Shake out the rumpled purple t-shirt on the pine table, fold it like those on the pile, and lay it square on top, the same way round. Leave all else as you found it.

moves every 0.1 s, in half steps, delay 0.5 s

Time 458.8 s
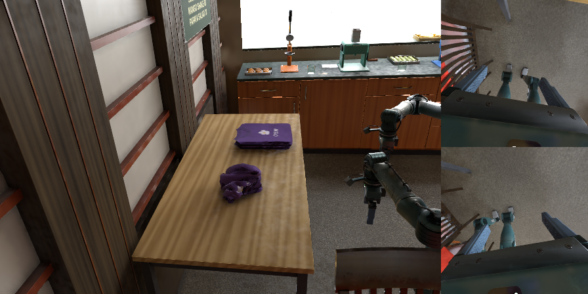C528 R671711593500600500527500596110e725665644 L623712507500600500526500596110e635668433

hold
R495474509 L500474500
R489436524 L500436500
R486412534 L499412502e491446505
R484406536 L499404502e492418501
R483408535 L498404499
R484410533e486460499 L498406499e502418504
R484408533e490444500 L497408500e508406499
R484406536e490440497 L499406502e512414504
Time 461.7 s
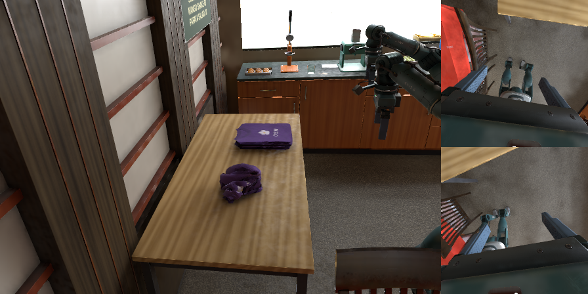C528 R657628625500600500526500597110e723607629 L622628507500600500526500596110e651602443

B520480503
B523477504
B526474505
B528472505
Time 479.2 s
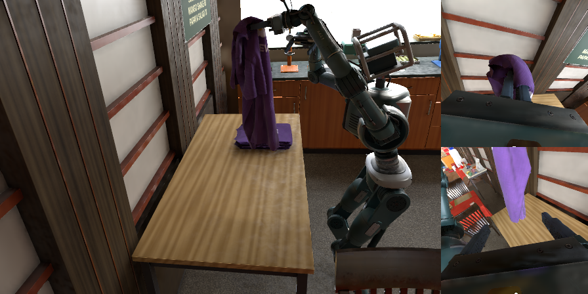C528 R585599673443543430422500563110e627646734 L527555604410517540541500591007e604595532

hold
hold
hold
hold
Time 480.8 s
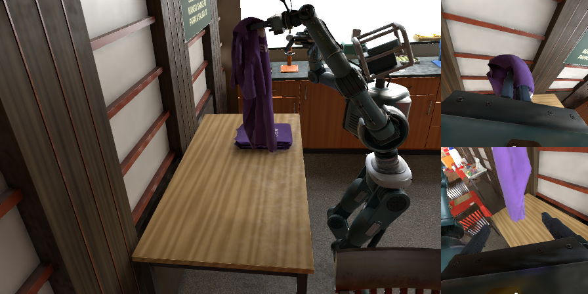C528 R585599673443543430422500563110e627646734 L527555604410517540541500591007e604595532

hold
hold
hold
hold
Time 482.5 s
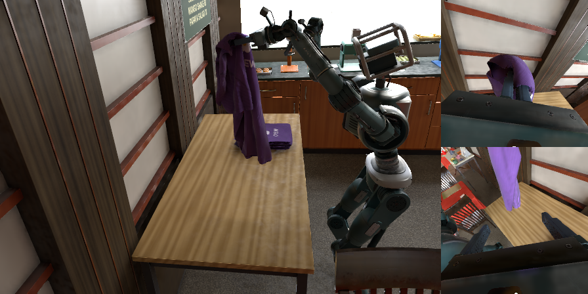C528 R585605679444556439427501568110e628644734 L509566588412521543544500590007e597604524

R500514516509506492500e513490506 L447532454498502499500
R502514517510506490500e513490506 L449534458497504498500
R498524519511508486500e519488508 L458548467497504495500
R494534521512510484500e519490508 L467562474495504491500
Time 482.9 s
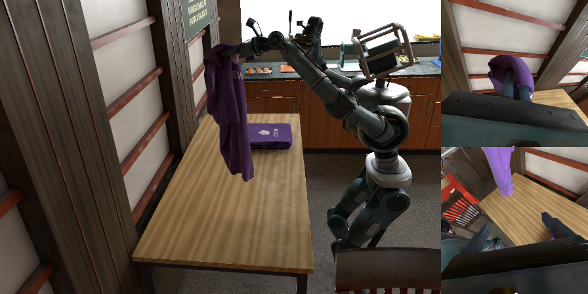C528 R584608682445564446431500572110e629642735 L498573578414524545546500589007e593609523

R493536522514512483500e519490508 L472568478495504491500
R494536523514512483500e521484506 L470568479495506491500
R496536522514512483500e515490504 L470568477495506491500
R494536523514512483500e512488501 L470570479495506491500
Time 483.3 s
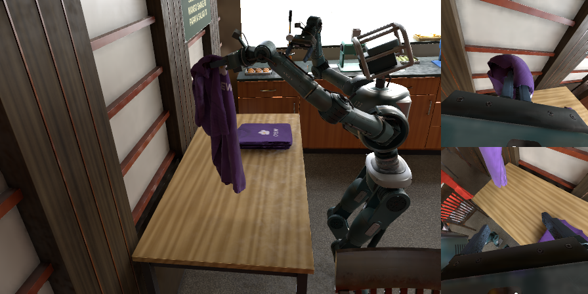C528 R584612685447571454434500575110e632640736 L486582568416526547549500587007e589614525

R494536523512510481500e512486501 L470568479495506491500
R496534522512510481500e509490502 L475568480495504491500
R499526514510508487500e504494501 L499562502493504489500
R501518508505504494500 L525560520492504491500
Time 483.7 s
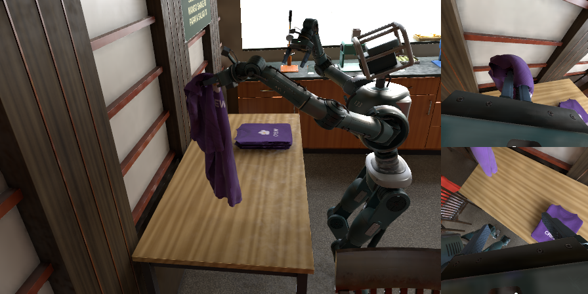C528 R583620690454582466441501581110e636638737 L479597562420534549552500585007e586619525

R501514506504502495500 L541560529492504491500
R501516506504502495500 L545564533491504488500
R499516504502502494500 L543566536491504488500
R499516507503502492500e504498501 L541566535491504488500
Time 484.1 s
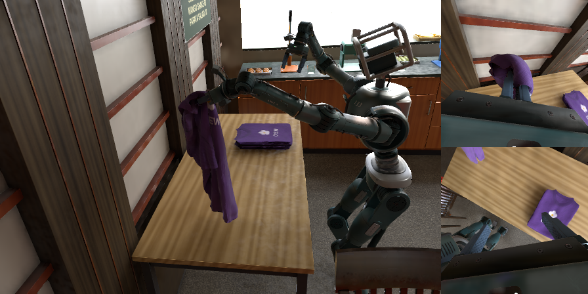C528 R582628695464591477448501585110e639635738 L474612559425542550556500583007e582624529

R501516506505502494500e509494502 L541564535493506489500
R501514506504502495500e509496502 L541562532493506489500
R500510503 L528542522493504492500
L511516509
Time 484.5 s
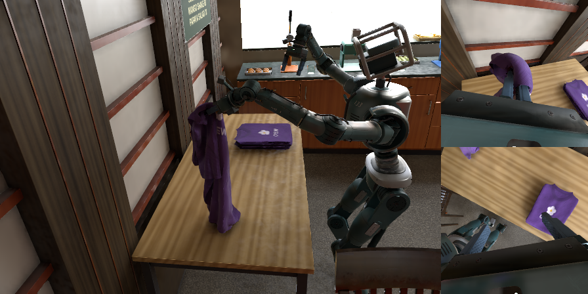C528 R582631696467592481449500586110e639636738 L482627565430551549558501581007e585630518

hold
hold
hold
hold
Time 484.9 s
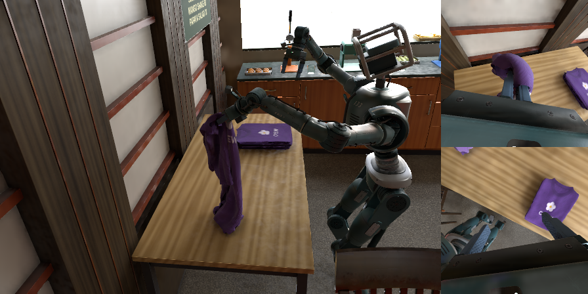C528 R582635698471594484451500587110e640635738 L491640573436559548561501579007e587634512

R500508503501502496500 L519526515498502496500e507498491
R501514506502502494500 L538556530495504491500
R499516507504502495500 L544566535491504488500
R499516507505502494500 L541566532490504490500
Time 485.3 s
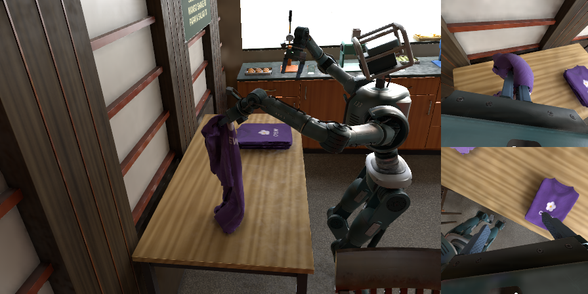C528 R582635698471594483451500587110e640635738 L491641573436560548561502579007e587635511

R501516506503502492500 L542564533490506490500
R501516506502502494500 L542564533491506488500
R501516506504502495500 L542564533493504489500e496506502
R501516506504504495500 L542564533493504489500e498502503
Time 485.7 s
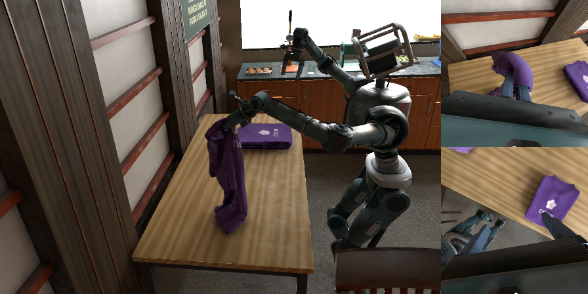C528 R582637698474595485452501588110e640635738 L497649577440564547563501578007e588635510

R501516506502504494500e504498501 L542566533491504488500
R499516507503502492500e504496501 L541564535491506488500
R499514507504502495500e498496499 L542564533490506490500
R499516504504502495500 L542566533490504490500
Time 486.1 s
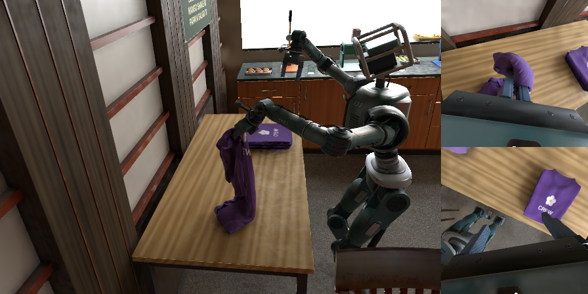C528 R582641700478597488453501588110e640636738 L506664585447572545566501575007e588638509

R500516503502502494500 L544564535490504490500
R499516502502500494500 L546562536490504490500
R497514500 L548564535490504490500
R499514502502500497500 L547564537490504490500
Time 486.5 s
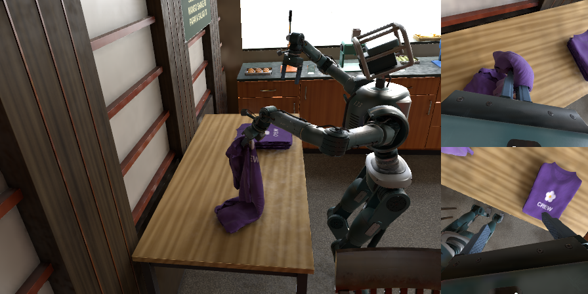C528 R582644701482598491455500589110e640636739 L515678593455579542568501573007e587638510

R499516502504500495500 L546564536489504489500
R499516502502500494500 L547562534489504489500
R499514502501500496500 L547562534490504490500e479510542
R499514502502500497500 L546564536490502490500
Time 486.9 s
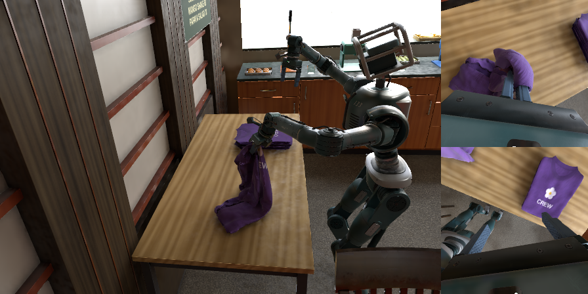C528 R582648702486599493456500590110e640637739 L525693600462585536570501571007e584641514

R499514502502500497500e498498499 L546562536489502491500
R498516499502500494500e498498499 L547562534487504490500
R500514500e498498499 L547562534489504489500
R499514502502500497500 L546562536490504490500
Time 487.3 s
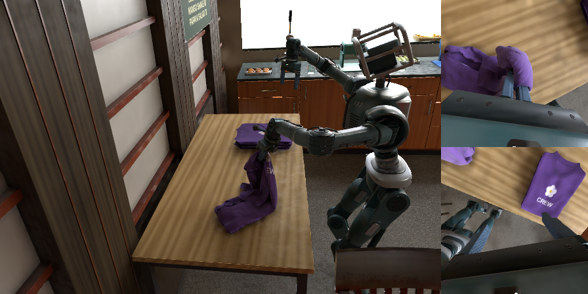C528 R581651702490599494456500590110e639638738 L536707608471591530573501569007e579644522

R499516502504500495500 L546564536490504490500
R499516502502500494500 L546564536489504489500
R497514500501500496500 L547562534487504490500
R499514502501500496500e500496500 L548562535489504491500e493530563
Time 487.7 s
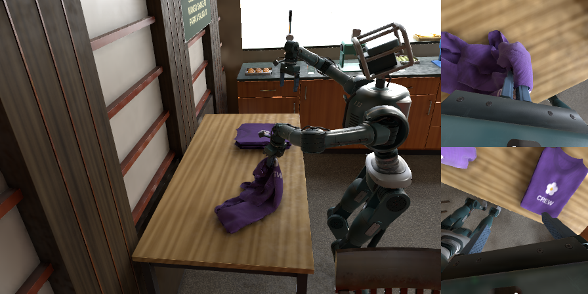C528 R581655702493600496456500590110e639638738 L546721616478595522574501567007e575647532

R499514502502500497500e503492500 L546562536490502490500e499532563
R499514502502500497500e503494500 L542558533490502490500
L525532520494502495500
L511510506
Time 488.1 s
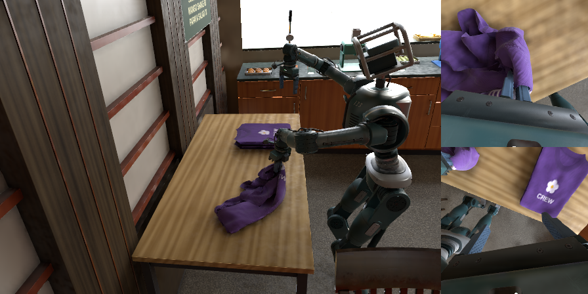C528 R581658702497600498456500590110e638638738 L556735624487598515576500565007e572654544

hold
L500500500
hold
hold
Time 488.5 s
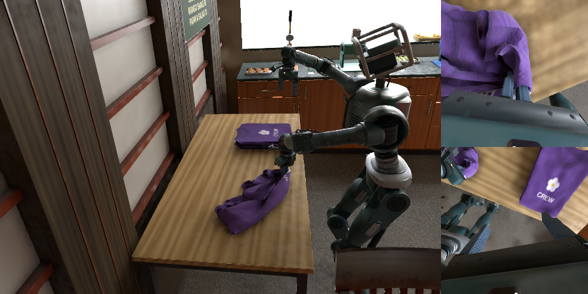C528 R580661703500600500456500590110e638637738 L566748632494600507578500563007e572662558

hold
L500500500500500500540
L500500500500500500540
L500500500500500500540
L500500500500500500540
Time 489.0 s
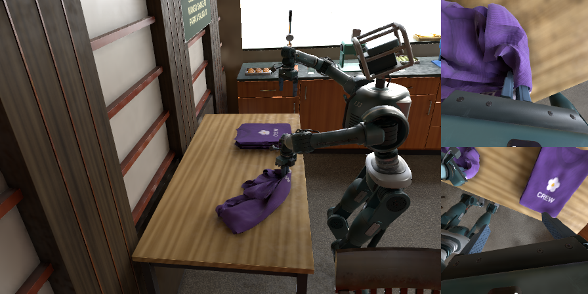C528 R580661703499600499456500590110e638637738 L566749632494600507578500563007e572663560

L500500500500500500537
hold
hold
hold
hold
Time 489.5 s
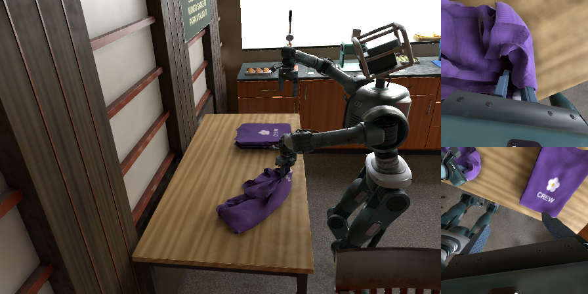C528 R580661703499600499456500590110e638637738 L566749632494600507578500563028e572663560

hold
hold
hold
hold
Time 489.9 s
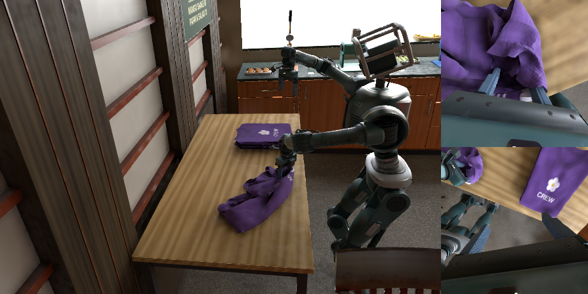C528 R580661703499600499456500590110e638637738 L566749632494600507578501563061e572663560

R498508493501500498478 L501472498501500498527
R498514486 L500442497
R498516483 L500430497
R498514486 L501434496
R498516486e497504500 L501432496e499458489
R495516481e491500495 L497432490498498499500e500456484
R481522462501498498500 L489436466497494495500e502462468
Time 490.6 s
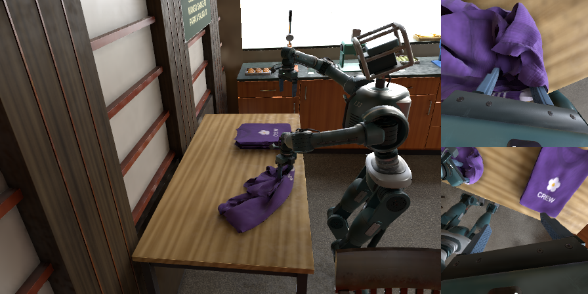C528 R580662702500600500456500590100e638637738 L566744632494600507578500563068e572662559

R467526441502494497500 L483440438495490493500
R462530429502492497500 L478440424493488492500
R464530429502492497500 L478442421493488492500
R465530432501494496500 L480440426493488492500
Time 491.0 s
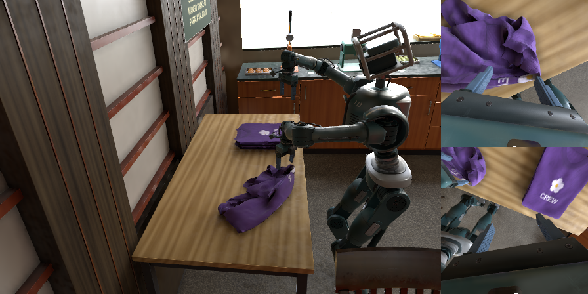C528 R580666698500600500456500590088e636638737 L566729631494600507578500563088e571653555

R463530430501492496500 L480442426493488492500e518468445
R463530430501492498500 L480442426493488492500
R463530430501492498500 L478440424491486493500
R463528433501494498500 L478442424491486493500
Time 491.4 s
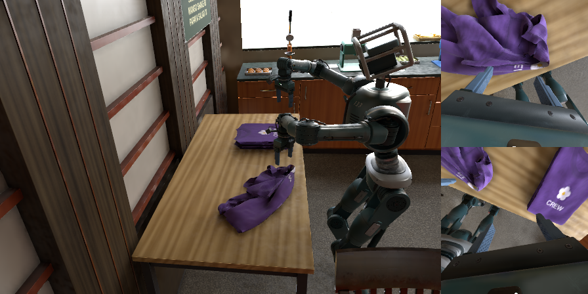C528 R573671685502600502452500587088e627638732 L562715617499600503572499569088e572645544

R463530433501494498500 L477440426493488492500
R465528432502492497500 L480440426493488492500
R467526436502492497500e460502438 L482446432493488492500e522478469
R478518460e480498464 L488466457
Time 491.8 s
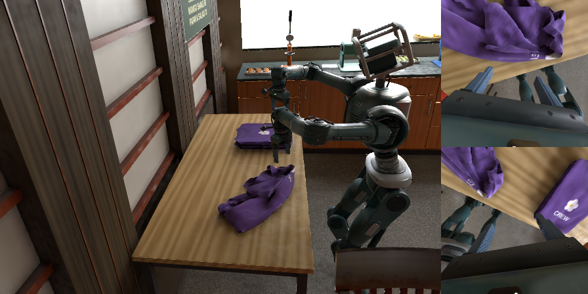C528 R565678670505600503447500585088e614638722 L558702600504600498565498576088e576638531

hold
hold
hold
hold
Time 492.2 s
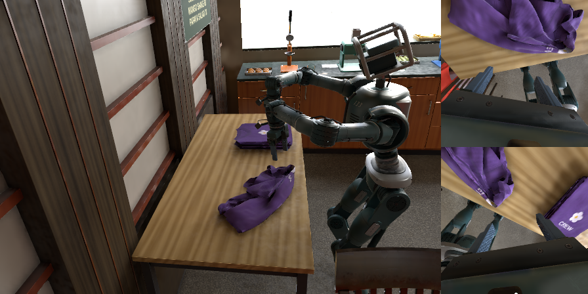C528 R557685654508600505442500581088e603640708 L553689584511599494557499582088e581634521

hold
R508510519495502506522 L491526528500496503473
R516520538492506514500 L480550558502494507500
R519524548490508515500 L477558571504494508500
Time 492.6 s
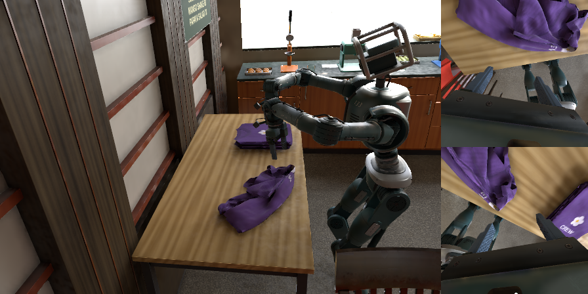C528 R555686652508600505441500581088e600640703 L552686580512599493556499583088e583632519

R520522546492508514500 L478558570504494508500
R519522543492508514500 L479560565504492508500
R518522545490508515500 L479558565504492508500e480520555
R520524546490508515500 L478556567504494508500
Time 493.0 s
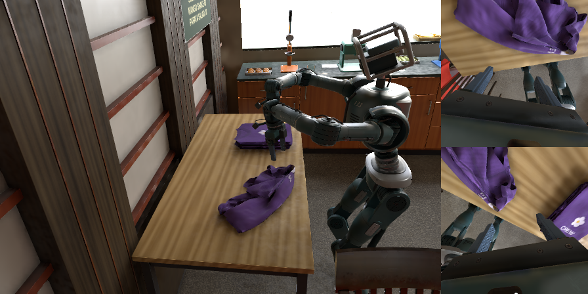C528 R556688654504600503442500582094e601641706 L551690584511599494554500584088e582633521

R520522546490508515500 L478556567505494509500
R519522543492508514500 L478558567505494509500
R518522542492508514500 L478556567504494508500
R518522545490508515500 L478558567504494508500
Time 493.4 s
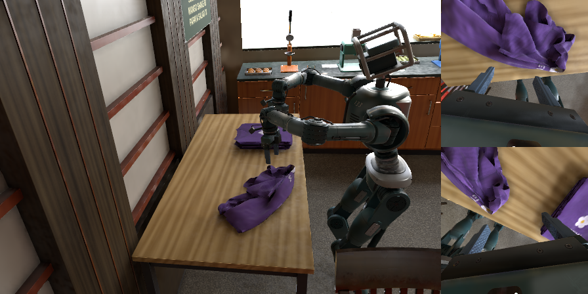C528 R560693664492600497448499585110e611645721 L546703599505600496550500587078e576639532

R520522546490508515500 L478558567504494508500
R520522546492508514500 L478558567504494508500e501532567
R516520541492508514500 L480552561504494508500
R510512526495504509500 L489532537503496505500
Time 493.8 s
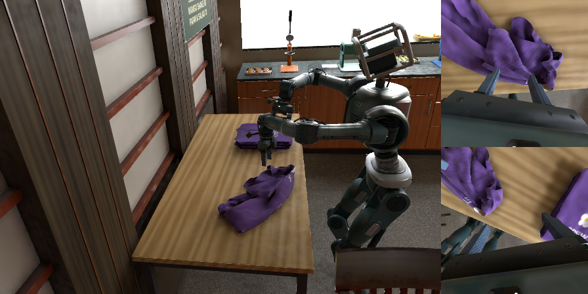C528 R565698674480598491453499588110e624649732 L541716614499600499546501589061e572645546

L496510512
hold
hold
L503528502500506497500
